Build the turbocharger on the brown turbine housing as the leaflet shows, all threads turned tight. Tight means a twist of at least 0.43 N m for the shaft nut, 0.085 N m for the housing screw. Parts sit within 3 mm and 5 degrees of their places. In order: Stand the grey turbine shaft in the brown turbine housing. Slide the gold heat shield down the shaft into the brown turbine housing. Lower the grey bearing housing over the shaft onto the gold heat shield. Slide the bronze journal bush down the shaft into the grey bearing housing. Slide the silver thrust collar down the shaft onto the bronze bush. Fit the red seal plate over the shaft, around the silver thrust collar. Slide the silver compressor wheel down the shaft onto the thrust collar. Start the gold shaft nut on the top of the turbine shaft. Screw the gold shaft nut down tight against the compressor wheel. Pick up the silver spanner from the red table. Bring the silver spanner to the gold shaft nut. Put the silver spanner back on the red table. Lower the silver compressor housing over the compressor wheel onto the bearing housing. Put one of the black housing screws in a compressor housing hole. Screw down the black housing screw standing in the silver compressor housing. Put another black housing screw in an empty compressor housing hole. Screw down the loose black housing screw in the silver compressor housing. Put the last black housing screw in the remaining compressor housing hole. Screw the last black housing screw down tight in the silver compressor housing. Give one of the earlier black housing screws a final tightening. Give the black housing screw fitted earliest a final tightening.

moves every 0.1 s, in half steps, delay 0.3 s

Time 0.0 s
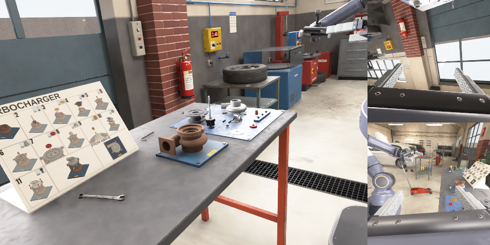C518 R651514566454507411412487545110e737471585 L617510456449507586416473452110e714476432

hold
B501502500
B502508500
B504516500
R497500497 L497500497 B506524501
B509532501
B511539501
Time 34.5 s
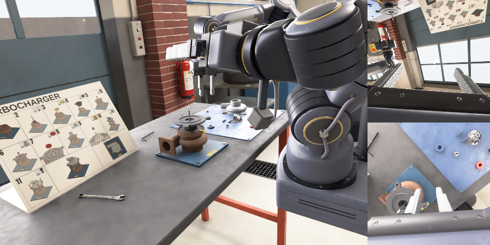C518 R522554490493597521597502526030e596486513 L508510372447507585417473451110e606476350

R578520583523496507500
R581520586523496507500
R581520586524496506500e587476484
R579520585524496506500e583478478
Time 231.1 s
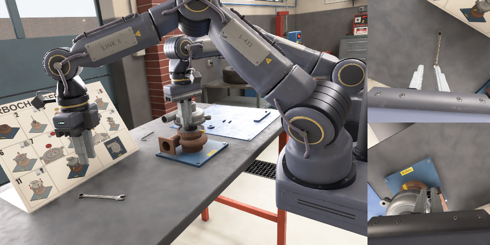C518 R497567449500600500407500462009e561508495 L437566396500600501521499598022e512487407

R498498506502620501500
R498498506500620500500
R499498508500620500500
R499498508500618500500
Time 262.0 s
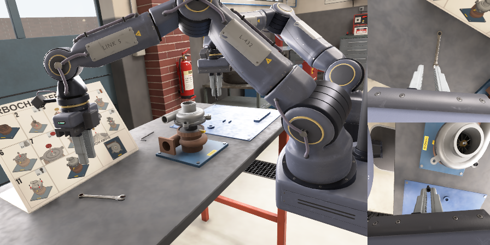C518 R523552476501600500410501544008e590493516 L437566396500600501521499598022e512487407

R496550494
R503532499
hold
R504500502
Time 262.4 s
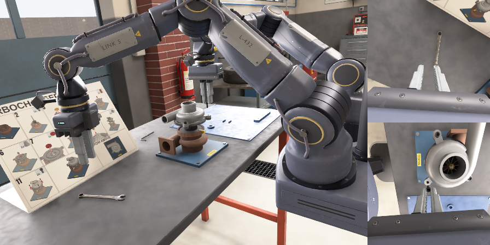C518 R517559470501600500416501554008e583496513 L437566396500600501521499598022e512487407

hold
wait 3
R504498502
hold
hold
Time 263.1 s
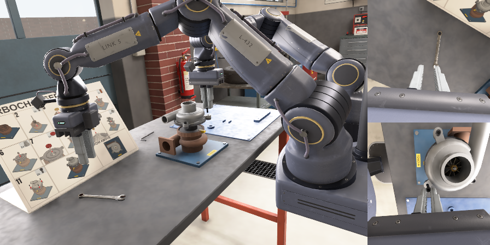C518 R517561471500600500415500553008e583496513 L437566396500600501521499598022e512487407

hold
R505508498
R506518496
R505522498
R503520499
R502512501
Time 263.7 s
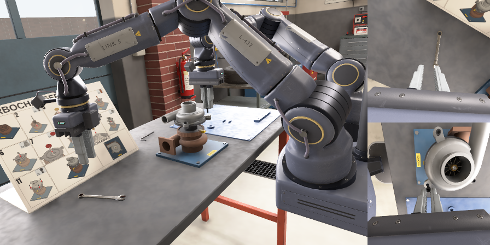C518 R518562470500600500415500553008e583497514 L437566396500600501521499598022e512487407

hold
R504500502502502501500
hold
hold
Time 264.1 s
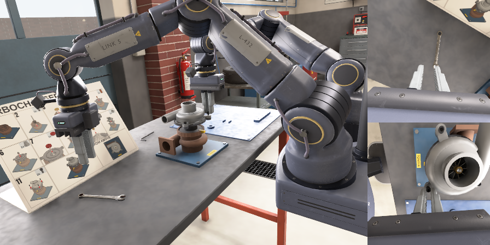C518 R518566470500600499415501553008e582498514 L437566396500600501521499598022e512487407

R504500502500506500505
R504500500500518500500
R507500499500556500500
R508500497500594500500
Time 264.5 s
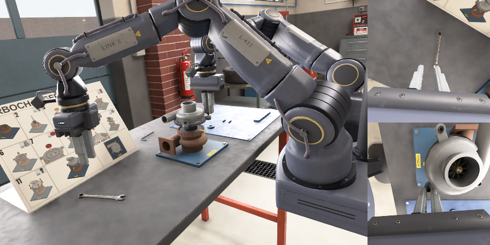C518 R518566470500600500416500554008e583498514 L437566396500600501521499598022e512487407

R507500494500616500500e506476481
R507500494501618498500e502476479
R505500493501620498500e502476475
R503500493500622500500
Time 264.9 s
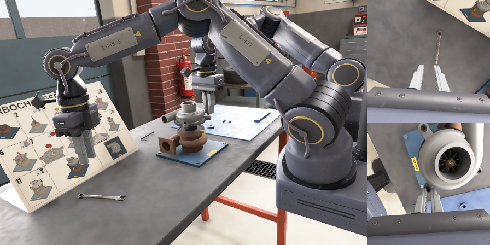C518 R518566470500600499449500586008e584493511 L437566396500600501521499598022e512487407

R501500492500620500500
R500500494500612500510
R502500496500566500505
R503500499500510500500
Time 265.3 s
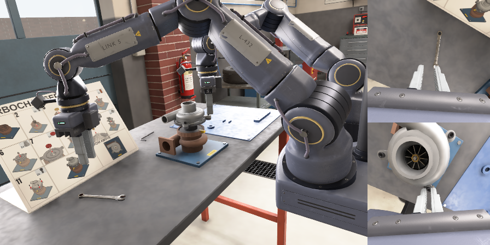C518 R519566468500600500530500595008e585488506 L437566396500600501521499598022e512487407

R506502502500450500500
R506500507500406500500
R505500509500382500500
R503500508500380500500
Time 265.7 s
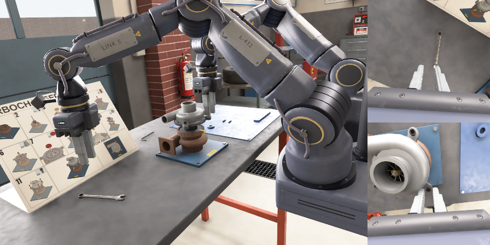C518 R518566468500600500561500580013e585487505 L437566396500600501521499598022e512487407

R501500507500380500500
R500500506500380500500
R500500506500378500500
R498500506499390502493
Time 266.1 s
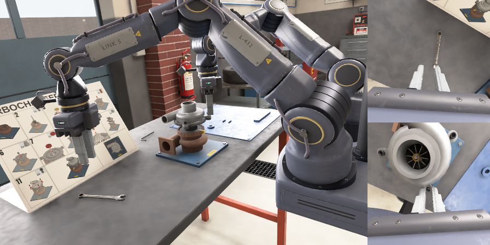C518 R519566469500600500486500599013e584492510 L437566396500600501521499598022e512487407

R498500504499434502500
R502500501500486500500
R505498498500550500500
R507498494500594500500e505480487
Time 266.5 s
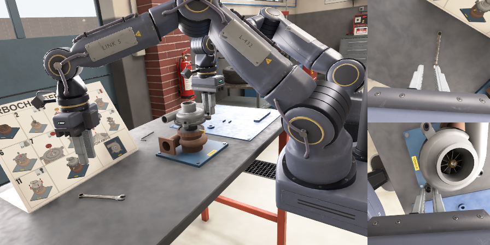C518 R518567470500600500419500559013e583498514 L437566396500600501521499598022e512487407

R507498494500618500500
R505498493500620500500
R505498493500622500500
R503498493500618500500
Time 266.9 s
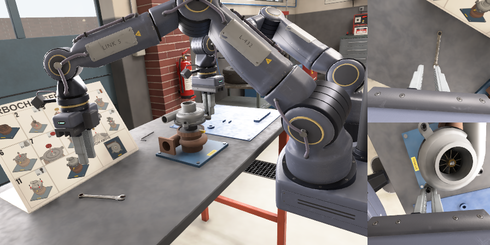C518 R519567470500600500448500585009e583494512 L437566396500600501521499598022e512487407

R501498492500622500500
R500498494500610500505
R502498496500568500500
R502498501500512500500
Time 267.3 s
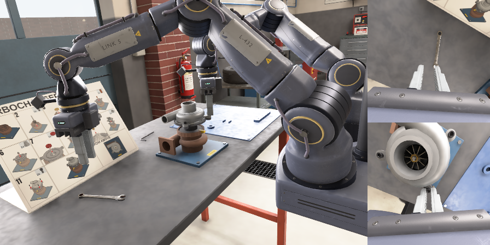C518 R519567468500600500530500595009e585488506 L437566396500600501521499598022e512487407

R505498504500450500500
R506498507500406500500
R505498509500382500500
R503498508500378500500
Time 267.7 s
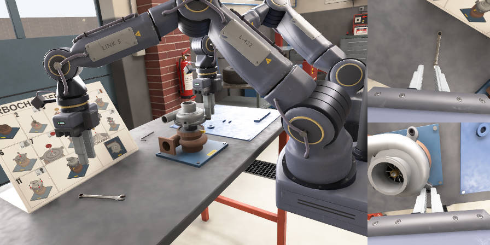C518 R518567468500600500561500579014e585487505 L437566396500600501521499598022e512487407

R501498507500378500500
R500500506499380502500
R500500506499380502500
R500500506500386500500e488536523
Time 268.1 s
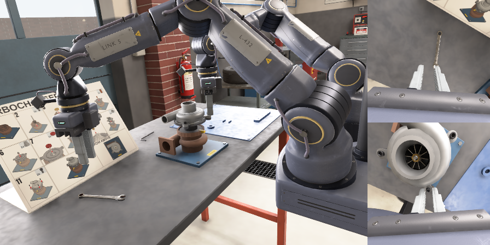C518 R519567469500600500485500599014e584492510 L437566396500600501521499598022e512487407

R500498504500424500500
hold
hold
hold
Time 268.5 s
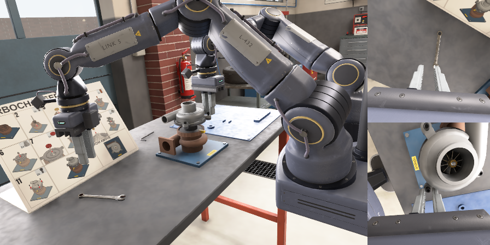C518 R518567470500600500419500558014e582498515 L437566396500600501521499598022e512487407

hold
R503498499502506501493
R503498499502518501500
R503498497500556500500
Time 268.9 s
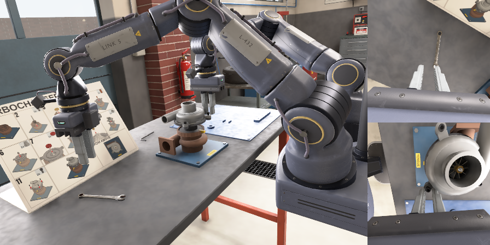C518 R518567471500600500416500554014e582498515 L437566396500600501521499598022e512487407

R506500496500594500500
R507500494500616500500
R505500493500620500500
R503500493500622500497
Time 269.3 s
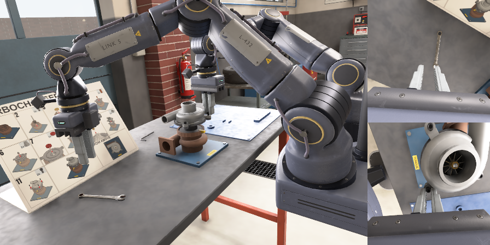C518 R518566470500600500440500580008e583495513 L437566396500600501521499598022e512487407

R503500493500622500500
R500500494500620500500
R500500494500610500505
R499500497500568500500
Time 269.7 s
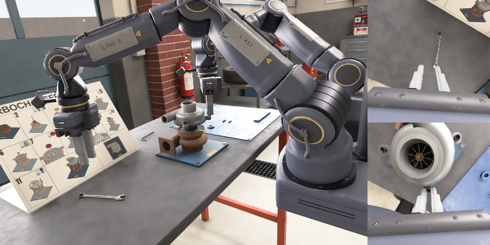C518 R519566468500600500520500598008e584489507 L437566396500600501521499598022e512487407

R502500501500512500500
R503500503500450500500e497516518
R507498505502406501500
R505498509502382501500
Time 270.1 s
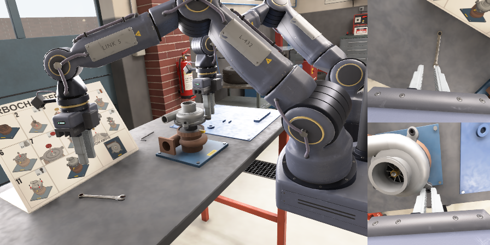C518 R518567468500600500563500577013e585486504 L437566396500600501521499598022e512487407

R503498508499378502500
R501498507500380500500
R501498507500382500500
R500500506500378500500
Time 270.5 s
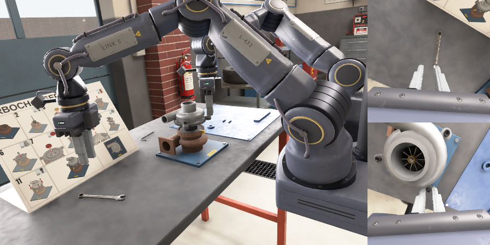C518 R519567469500600500495500600013e584491509 L437566396500600501521499598022e512487407

R497500507500388500493
R498498504500432500500
R502498501500488500500
R505498498499550502500
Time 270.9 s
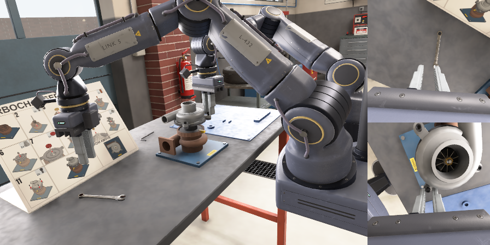C518 R518567470500600500423500564013e583497514 L437566396500600501521499598022e512487407

R507498494500594500500e505482487
R508498492500616500500
R506498492500620500500
R504498491500622500500
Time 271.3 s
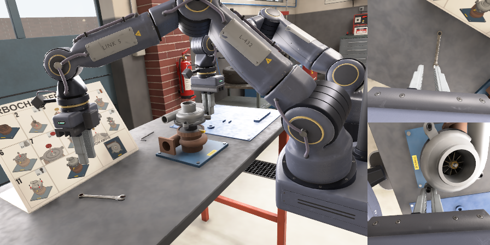C518 R518567470500600500440500580009e583496513 L437566396500600501521499598022e512487407

R503498493500620500500
R501498492500622500500
R500498494500612500505
R500498496500570500500
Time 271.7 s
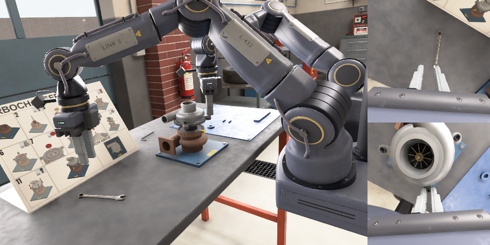C518 R519567469500600500520500598009e584490508 L437566396500600501521499598022e512487407

R502498501500512500500
R503498503500450500500
R506498507500404500500
R505500509500384500500
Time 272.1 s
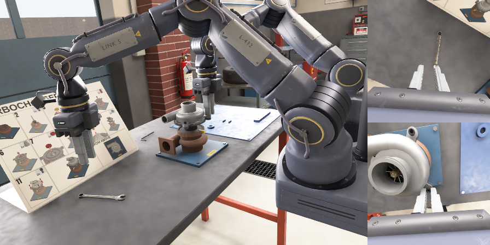C518 R518567468500600500564500577014e585487504 L437566396500600501521499598022e512487407

R503500508499380502500
R501500507499378502500
R501498507500380500500
R499498508500378500500
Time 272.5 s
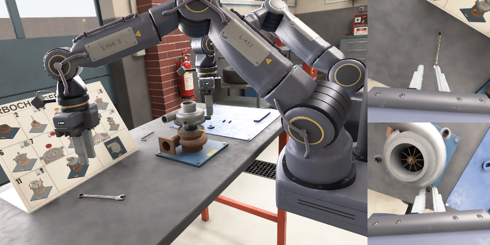C518 R519567469500600500495500600014e584491509 L437566396500600501521499598022e512487407

R498498506500388500500e488536523
R498500504500426500500
R502500501500472500500
hold
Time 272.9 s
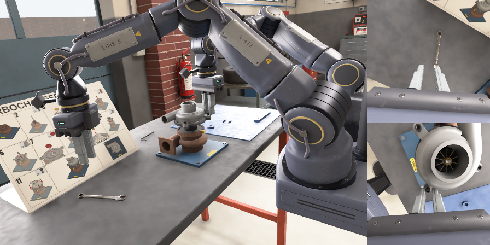C518 R518566470500600500423500563014e582498514 L437566396500600501521499598022e512487407

hold
R504498502500506500493
R504498502500518500500
R505498498500556500500
